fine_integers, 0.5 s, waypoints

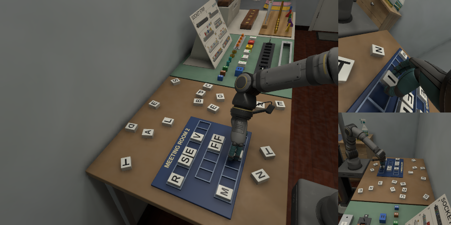R 374 -66 27, 1 0 -100, -1 100 0, 35, tips 12 15 104, 18 63 105, 3 64 105. Base. Camera 360 379 556, 37 -67 -65, -90 -43 -6
37428,-6628,2696,-92,31357,20,3546,1239,1517,10412,1806,6295,10497,333,6350,10539,0,0,0

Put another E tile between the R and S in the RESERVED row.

37468,-6526,3647,-75,31287,-164,4257,1231,1164,10412,1808,6709,10497,333,6679,10523,-3,4,0
